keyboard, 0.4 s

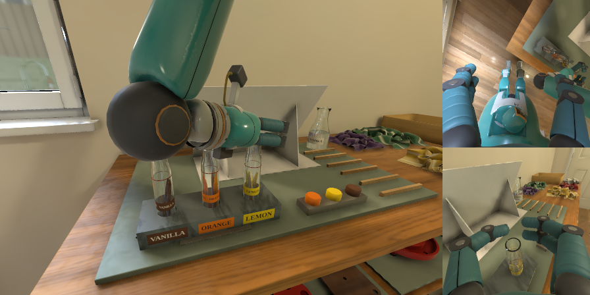R 81 91 338, 62 23 75, 77 0 -64, 18, tips 0 -19 129, 12 16 130, -12 16 130. L -222 -134 153, -1 100 0, 70 0 72, 126, tips 0 75 145, 12 -74 147, -12 -74 147. Base. Head -46 21. Camera 294, 0 36 93, 100 0 0

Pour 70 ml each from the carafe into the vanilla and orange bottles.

R> z22 thumb 0 -13 11 index 0 14 11 middle 0 13 11
